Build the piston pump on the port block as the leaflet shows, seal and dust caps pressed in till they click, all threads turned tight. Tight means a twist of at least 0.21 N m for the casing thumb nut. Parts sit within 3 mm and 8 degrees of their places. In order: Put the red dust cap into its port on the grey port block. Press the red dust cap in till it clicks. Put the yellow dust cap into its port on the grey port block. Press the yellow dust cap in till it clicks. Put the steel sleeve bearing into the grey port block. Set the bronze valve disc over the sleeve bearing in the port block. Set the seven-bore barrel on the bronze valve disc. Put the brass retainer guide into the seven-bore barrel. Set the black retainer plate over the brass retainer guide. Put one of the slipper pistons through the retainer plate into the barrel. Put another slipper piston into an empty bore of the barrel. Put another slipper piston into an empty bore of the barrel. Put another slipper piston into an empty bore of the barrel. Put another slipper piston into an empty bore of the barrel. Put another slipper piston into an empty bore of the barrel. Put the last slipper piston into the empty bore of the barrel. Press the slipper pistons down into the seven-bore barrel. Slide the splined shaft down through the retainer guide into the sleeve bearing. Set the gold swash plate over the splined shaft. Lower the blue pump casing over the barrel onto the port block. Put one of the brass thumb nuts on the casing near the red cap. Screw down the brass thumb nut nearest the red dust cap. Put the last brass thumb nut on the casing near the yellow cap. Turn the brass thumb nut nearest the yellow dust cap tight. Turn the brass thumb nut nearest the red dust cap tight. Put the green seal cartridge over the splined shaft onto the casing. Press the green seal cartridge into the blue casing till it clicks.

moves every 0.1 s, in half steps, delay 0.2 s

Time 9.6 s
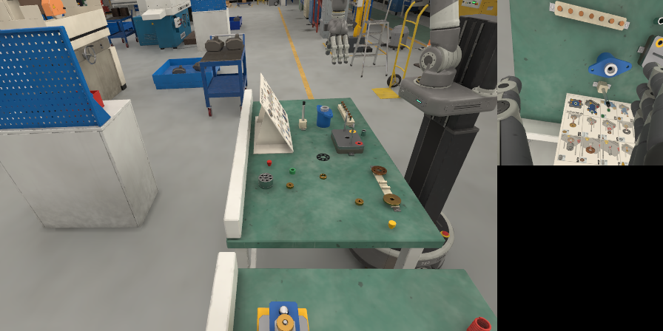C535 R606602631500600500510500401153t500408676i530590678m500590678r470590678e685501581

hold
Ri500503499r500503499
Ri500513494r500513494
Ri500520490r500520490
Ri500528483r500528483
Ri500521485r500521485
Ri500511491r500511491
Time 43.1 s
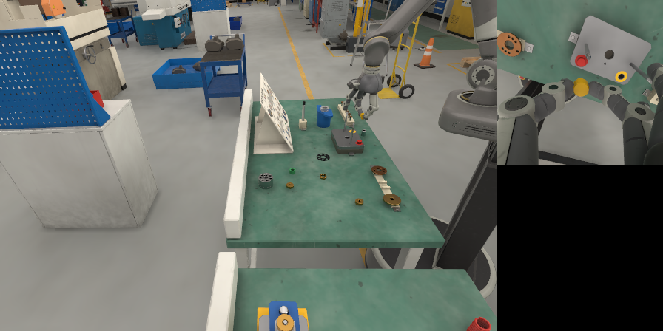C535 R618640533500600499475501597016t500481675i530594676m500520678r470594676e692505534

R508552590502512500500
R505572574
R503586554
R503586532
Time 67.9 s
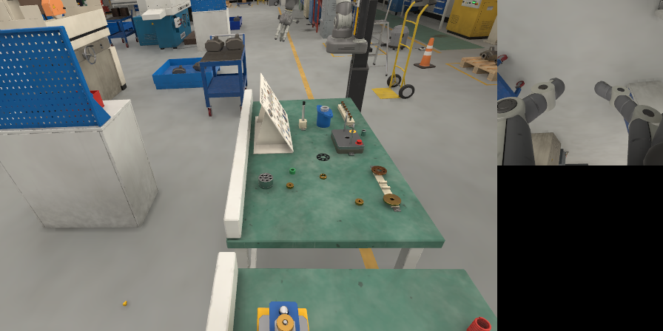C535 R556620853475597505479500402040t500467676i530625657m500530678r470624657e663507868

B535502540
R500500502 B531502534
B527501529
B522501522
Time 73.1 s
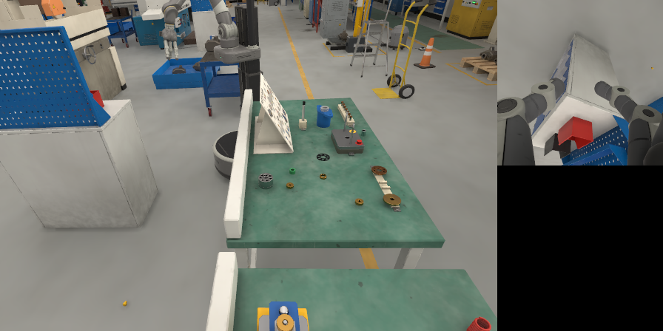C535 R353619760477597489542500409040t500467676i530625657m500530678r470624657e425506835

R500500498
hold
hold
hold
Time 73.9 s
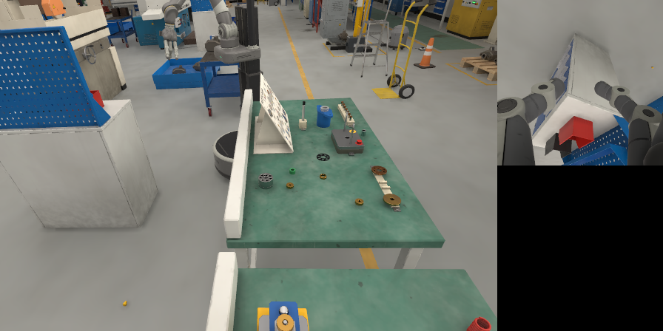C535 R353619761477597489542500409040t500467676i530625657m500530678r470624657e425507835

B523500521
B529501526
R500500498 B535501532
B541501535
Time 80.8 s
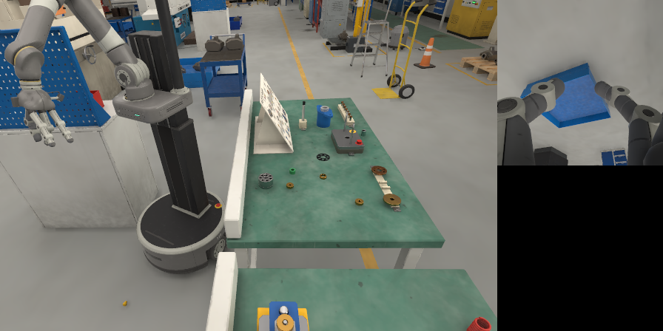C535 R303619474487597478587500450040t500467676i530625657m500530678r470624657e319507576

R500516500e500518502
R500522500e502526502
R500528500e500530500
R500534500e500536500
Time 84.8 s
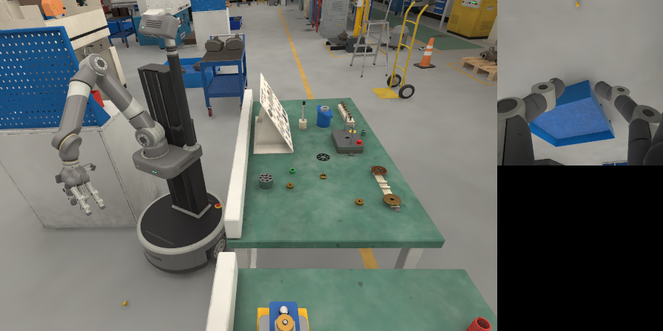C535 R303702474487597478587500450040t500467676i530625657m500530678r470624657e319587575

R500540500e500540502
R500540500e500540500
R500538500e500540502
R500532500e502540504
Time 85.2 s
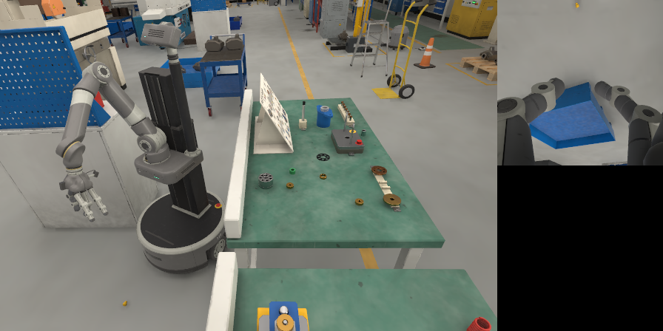C535 R303711473487597478587500450040t500467676i530625657m500530678r470624657e319596575

R500524500e504538506
R500518500e502526504
R500514502e500514500
hold
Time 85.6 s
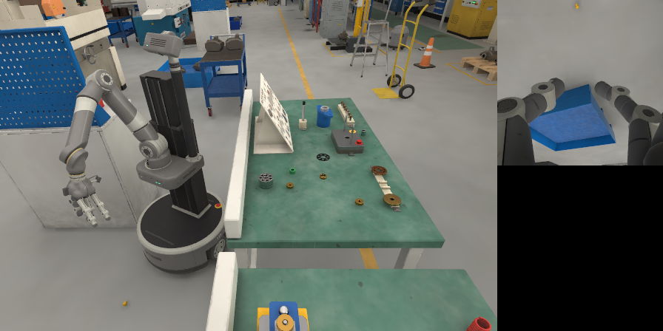C535 R303718473487597478587500450040t500467676i530625657m500530678r470624657e319605576

hold
R500502500
hold
hold
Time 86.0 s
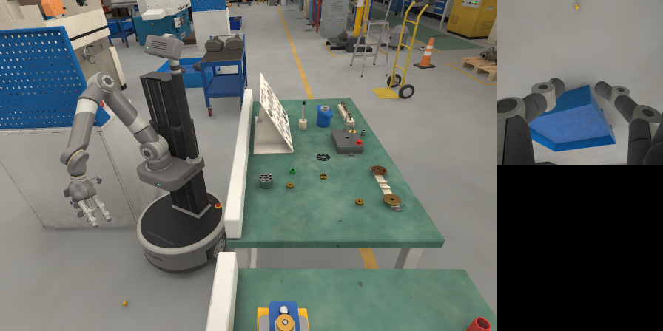C535 R303719474487597478587500450040t500467676i530625657m500530678r470624657e319606576

hold
R500502500
R500508500e500508500
R500516500e500516500
R500522500e500524502
R500526500e500528502
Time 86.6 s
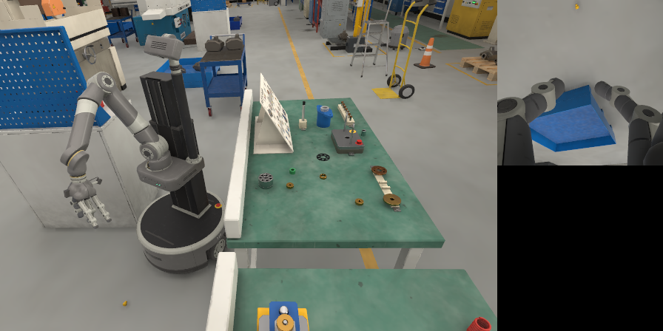C535 R303720474487597478587500450040t500467676i530625657m500530678r470624657e319607576

R500532500e500534500
R500538500e500538500
R500546500e500540498
R500550500e498542496
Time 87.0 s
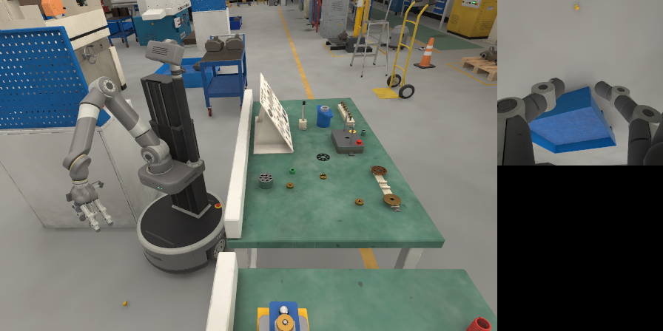C535 R303726474487597478587500450040t500467676i530625657m500530678r470624657e319613576

R500550500e498542496
R500542500e500542500
R500540500e500542500
R500540500e500540500
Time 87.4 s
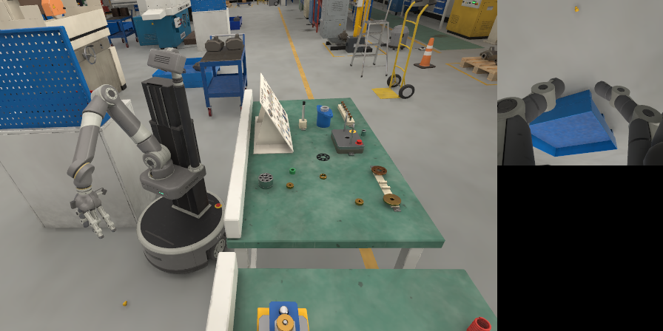C535 R303737474487597478587500450040t500467676i530625657m500530678r470624657e319622575

R500542500e500540498
R500538500e500540500
R500538500e500540500
R500538500e500540500
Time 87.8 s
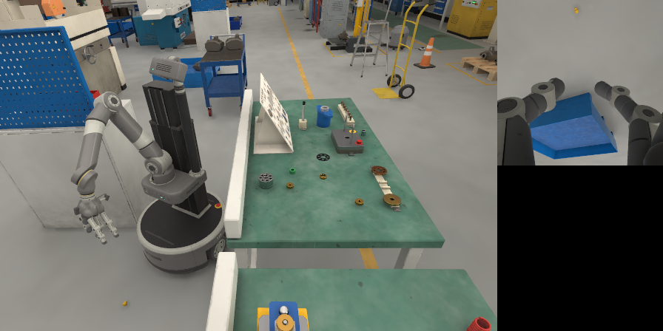C535 R303746474487597478587500450040t500467676i530625657m500530678r470624657e319631575

R500542500e500540500
R500540500e500540500
R500538500e500540500
R500538500e500540500
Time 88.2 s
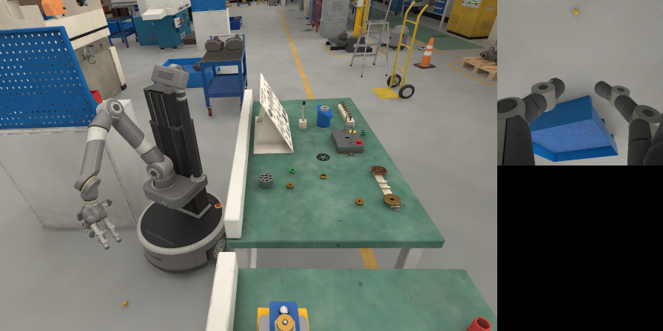C535 R303755474487597478587500450040t500467676i530625657m500530678r470624657e319640575

R500538500e500540500
R500542500e500540498
R500542500e500540498
R500540500e500540500
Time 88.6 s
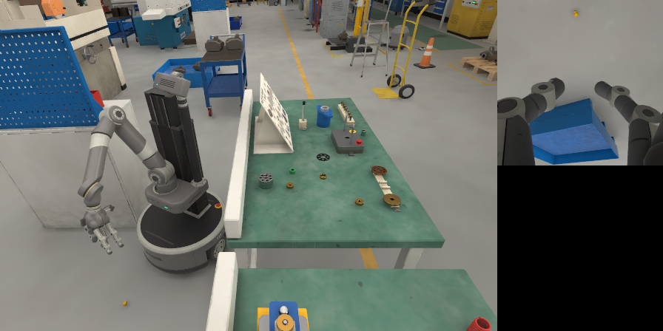C535 R303763474487597478587500450040t500467676i530625657m500530678r470624657e319649575

R500538500e500540502
R500538500e500540502
R500538500e500540502
R500540500e500540500
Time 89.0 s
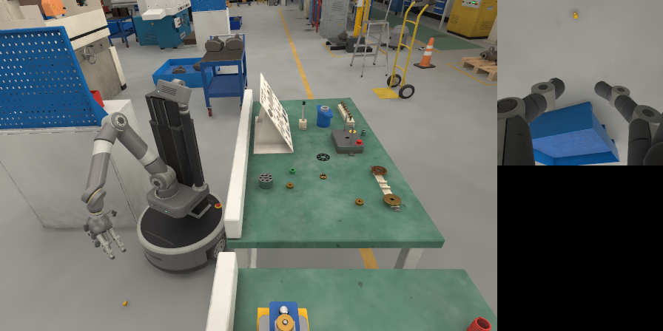C535 R303772474487597478587500450040t500467676i530625657m500530678r470624657e319658575

R500540500e500540500
R500540500e500540500
R500540500e500540500
R500538500e500540500
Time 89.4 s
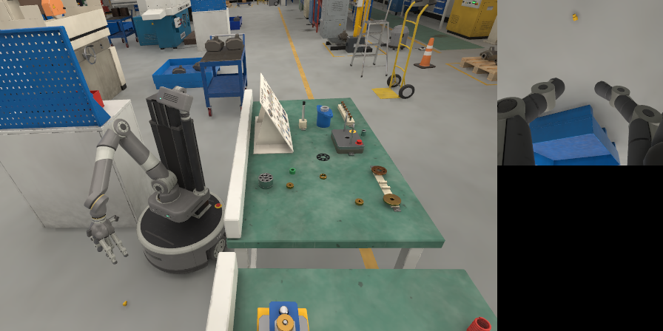C535 R303781474487597478587500450040t500467676i530625657m500530678r470624657e319667575

R500540500e500540500
R500540500e500540500
R500540500e500540500
R500538500e500540500
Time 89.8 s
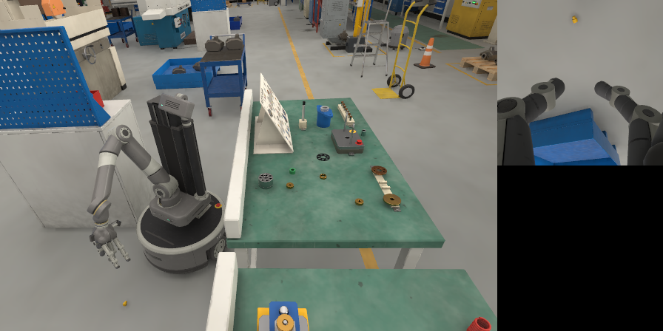C535 R303790474487597478587500450040t500467676i530625657m500530678r470624657e319675575

R500538500e500540500
R500540500e500540500
R500540500e500540500
R500540500e500540500
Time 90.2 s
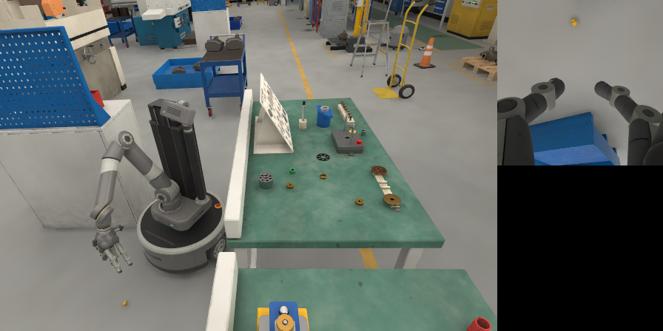C535 R303798474487597478587500450040t500467676i530625657m500530678r470624657e319684575

R500538500e500540500
R500540500e500540500
R500540500e500540500
R500534500e502540502
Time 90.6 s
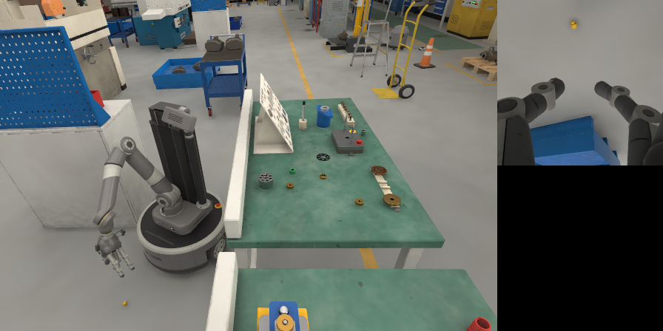C535 R303807474487597478587500450040t500467676i530625657m500530678r470624657e319693575

R500526500e504540506
R500522500e502530504
R500516500e500516500
R500508500e498506500
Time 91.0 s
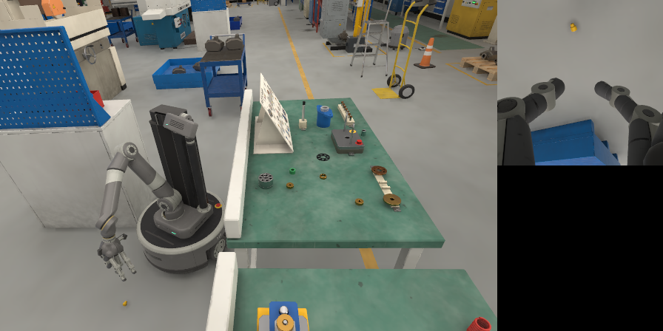C535 R303815474487597478587500450040t500467676i530625657m500530678r470624657e319702576

hold
hold
R496524498504524494500t500501500m500499500
R492548496508548490500t500504499i500499501m500494499r500499502
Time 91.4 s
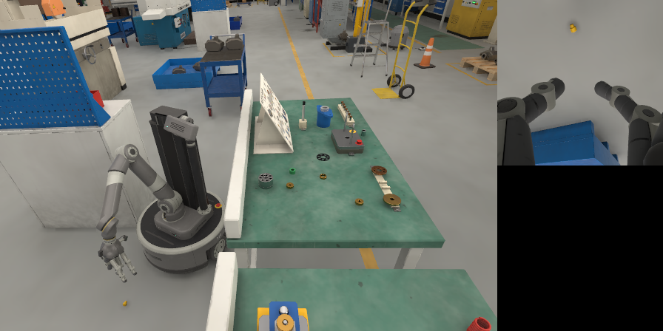C535 R303817473487597478587500450040t500467676i530625657m500530678r470624657e319704576

R492552494510562488500t500502499i500499500m500497499r500500501e477514438
R492548494510570490500t500501500m500500501r500501500e469520441
R492550494512574490500i500501499m500502501
R492550494512580494500i500503497
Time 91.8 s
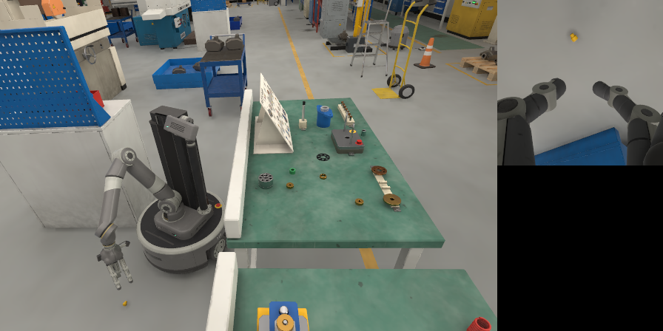C535 R302825473488598486568498426035t500469675i530624657m500527677r470624657e317705567

R490552494514588498500i500503497
R492552492516596502500i500505496e475536422
R492552492516600506500e474542420
R492554494518600512500i500505496e482544418
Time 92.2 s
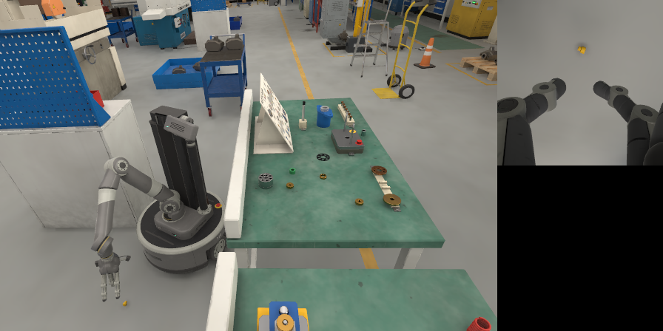C535 R300836472490599503512504401037t500469676i530620661m500528678r470625657e312711551

R490556494518600516500i500503497e488548418
R490558492518598522500i500501499e492554418
R490558492521596528500e496560416
R492566492521594534500e498566414
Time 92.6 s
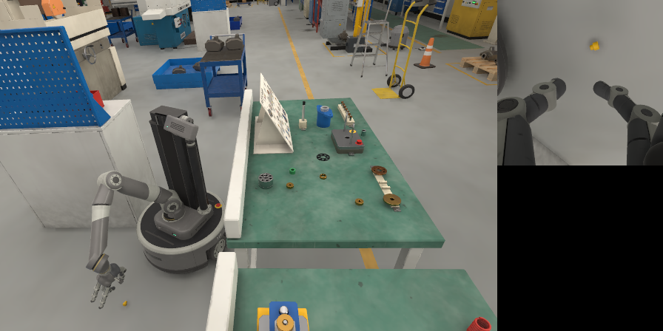C535 R298848471493597524439515422037t500469676i530624657m500529678r470625657e307721533

R490574492521590536500
R488588492519576534500
R486600492515556528500
R490590496506530516500
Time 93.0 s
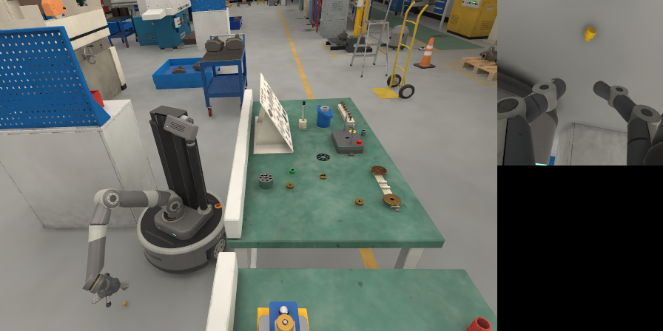C535 R296862470496590544401503485037t500469676i530625657m500529678r470625657e307736514

R496570498e488552478
R500538498498498502500e490528492
Re496508498
hold
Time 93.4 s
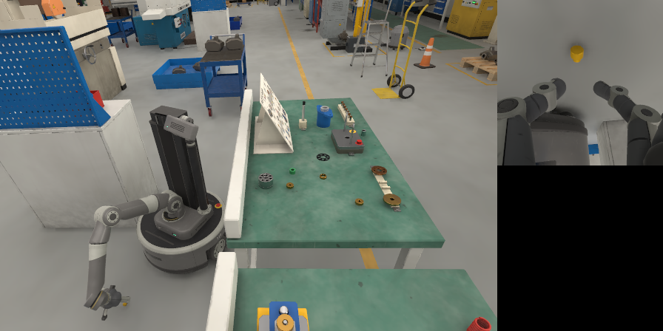C535 R294881469498586551401490512037t500469676i530625657m500529678r470625657e305752503

hold
R498518500
R498538498
R500548500
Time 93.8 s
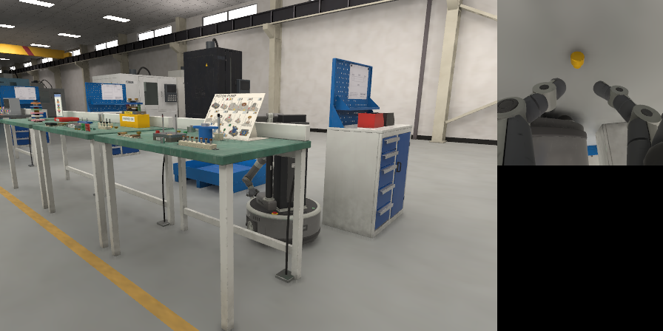C512 R527751990542586471571489570037t500469676i530625657m500529678r470625657e546621959

R500544500
R501536502
R501526502
R500514500
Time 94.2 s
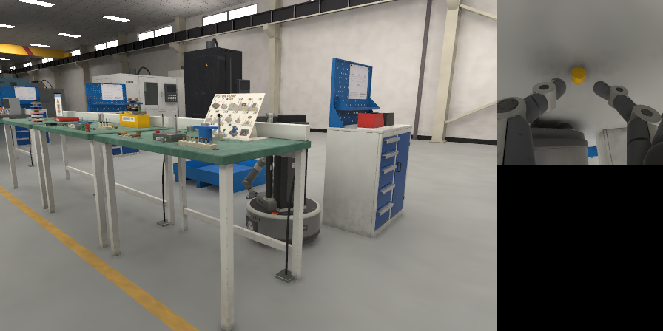C512 R527760990542586471571490570037t500469676i530625657m500529678r470625657e545628962

hold
hold
R501506502497500505500
R503504503492498509500
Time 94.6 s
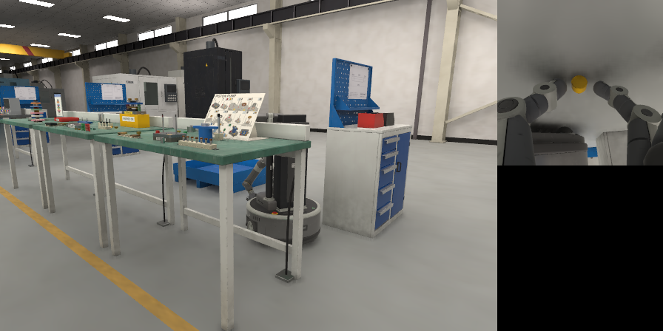C512 R527762990541586470570491570036t500470675i530625657m500529678r470625657e545630962

R504504505491498511500t500498502
R505504503491498511500t500498501
Rt500498501
R500502500498500501500
